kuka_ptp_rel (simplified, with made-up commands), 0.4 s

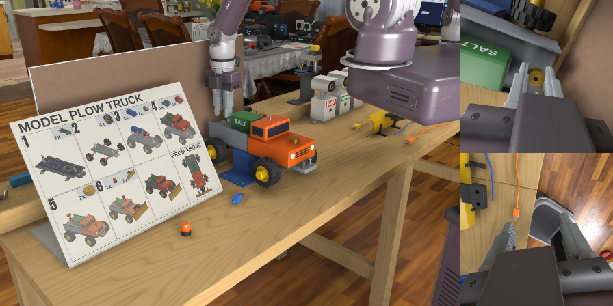R joints 28 26 37 103 2 12 17, 351 -339 970, 1 0 -100, -73 -69 -1, 66. L joints 17 47 34 62 0 36 104, 510 329 947, 0 0 -100, 85 52 0, 23. Torso joints 846. Base. Camera -576 747 1329, 85 -34 -40, -38 -93 -2

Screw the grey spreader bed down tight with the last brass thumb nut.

R: PTP_REL {A1 -0.02, A2 0.11, A3 -0.05, A4 -0.13, A5 -0.04, A6 0.10, A7 0.06}
L: PTP_REL {A1 -0.90, A2 1.33, A3 -0.53, A4 -1.08, A5 -0.04, A6 0.31, A7 0.93}
L: GRIP(0.0)
